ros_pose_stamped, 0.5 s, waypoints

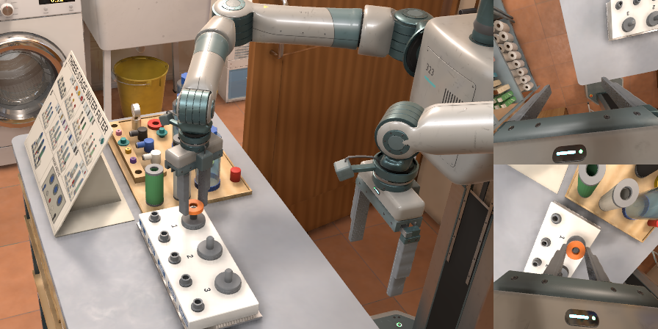R 642 -134 95, 0 0 -100, -92 -40 0, 45. L 468 353 307, 0 0 -100, 0 -100 0, 128. Base. Camera 1021 1113 1110, -31 -76 -57, -94 34 6
right_pose: {position: {x: 0.6417, y: -0.1343, z: 0.0951}, orientation: {x: -0.836, y: 0.549, z: 0.001, w: 0.000}}
right_gripper: {position: 0.0447}
left_pose: {position: {x: 0.4677, y: 0.3532, z: 0.3065}, orientation: {x: 1.000, y: 0.000, z: -0.001, w: 0.001}}
left_gripper: {position: 0.1280}
base: {forward: 0.0000, left: 0.0000, turn_left: 0.000}

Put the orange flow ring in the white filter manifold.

right_pose: {position: {x: 0.6414, y: -0.1338, z: 0.0693}, orientation: {x: -0.836, y: 0.549, z: 0.000, w: 0.000}}
right_gripper: {position: 0.0390}
left_pose: {position: {x: 0.4675, y: 0.3533, z: 0.3066}, orientation: {x: 1.000, y: 0.000, z: 0.000, w: 0.000}}
base: {forward: 0.0005, left: 0.0001, turn_left: 0.000}
